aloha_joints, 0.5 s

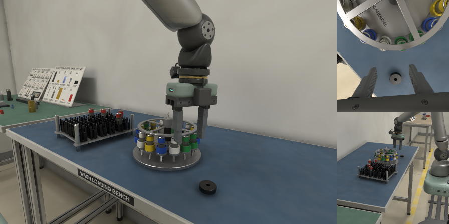R joints -18 9 -39 117 7 56 -88, 421 -125 106, 0 0 -100, 89 -45 0, 56. Torso joints 436. Camera 63 -293 243, 82 53 -21, 55 -84 3
[-0.310, 0.149, -0.680, 2.048, 0.116, 0.980, -1.534, 0.51, 0.436]

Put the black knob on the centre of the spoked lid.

[-0.153, 0.179, -0.673, 2.134, 0.146, 0.870, -2.044, 0.51, 0.436]
